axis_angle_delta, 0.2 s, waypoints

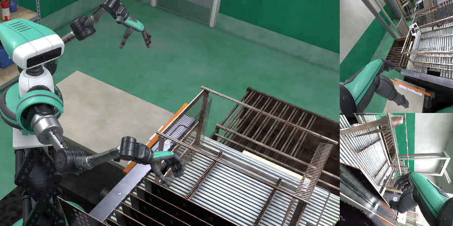R 444 -699 435, 48 -50 -72, 73 69 1, 39, tips 15 20 124, 21 74 125, 4 74 125, -12 75 122, -27 77 109. L 426 -67 602, 0 0 -100, -100 0 0, 96, tips 15 12 123, 21 -106 124, 4 -106 125, -13 -107 122, -28 -104 102. Camera 44 -1737 1606, 26 74 -62, 96 -25 10

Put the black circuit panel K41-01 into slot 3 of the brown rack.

right position: 2.5 -2.8 -0.7; rotation: -0.76 -0.26 0.59 2.5; thumb: 0.0 0.0 0.1; index: 0.0 0.0 0.0; middle: 0.0 0.0 0.0; ring: 0.0 0.0 0.0
left position: 0.0 0.0 0.0; rotation: -0.24 0.88 0.41 0.1
